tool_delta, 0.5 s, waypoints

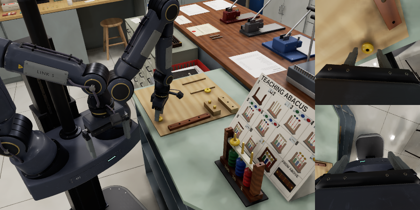R -191 573 644, 0 100 0, -77 0 -63, 110. L -64 831 1117, -17 98 6, -33 0 -94, 52. Base. Camera 1613, -5 57 82, 100 9 0

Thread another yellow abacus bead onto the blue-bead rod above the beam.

R500500500 L503500516500500500458 B500500499
